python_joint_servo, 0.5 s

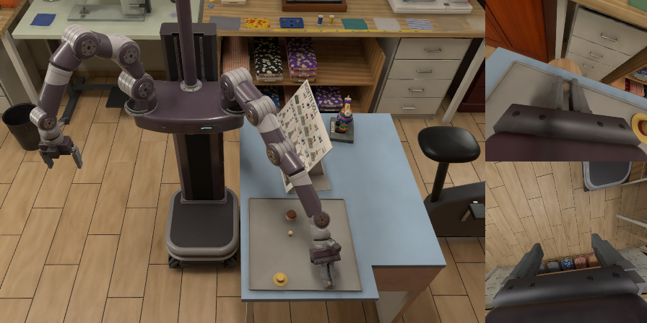R joints 43 9 33 98 0 39 -43, 323 -432 248, 0 0 -100, 0 100 0, 94. L joints 33 97 15 14 76 18 91, 677 511 26, 77 15 -63, 19 -98 0, 17. Torso joints 807. Base. Camera 1305 183 1374, -66 2 -75, 1 100 1
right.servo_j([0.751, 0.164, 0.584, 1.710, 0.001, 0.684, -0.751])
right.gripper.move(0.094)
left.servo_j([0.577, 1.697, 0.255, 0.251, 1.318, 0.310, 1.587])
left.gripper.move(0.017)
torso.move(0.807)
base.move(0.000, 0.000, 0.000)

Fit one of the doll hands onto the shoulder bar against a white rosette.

left.servo_j([0.586, 1.522, 0.430, 0.267, 1.312, 0.316, 1.544])
left.gripper.move(0.010)
